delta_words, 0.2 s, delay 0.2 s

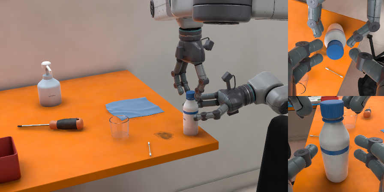R 120 514 1152, -94 17 -28, -28 0 96, 54, tips 0 -36 146, 12 35 146, -12 35 146. L 111 448 1146, 1 100 0, 58 0 -81, 38, tips 0 28 145, 12 -27 147, -12 -27 146. Camera 578, -1 37 93, 100 4 0

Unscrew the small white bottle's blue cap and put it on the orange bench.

R right 0 close 12t500507500i500493500m500493500 L open 1t500501500i500500500m500499500
